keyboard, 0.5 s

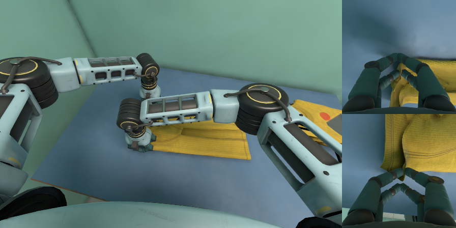R -111 536 210, -3 100 1, 100 3 -9, 0, tips 18 2 128, 19 17 129, -19 7 128, -19 -2 128. L -88 536 405, -3 100 0, 100 3 -9, 0, tips 19 1 131, 19 -7 132, -19 -5 128, -19 11 128. Base. Head 6 56. Camera 587, 0 83 56, 100 0 0

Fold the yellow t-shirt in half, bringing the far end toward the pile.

R> d43 r41 s5 j2 L> d43 r41 s5 j2
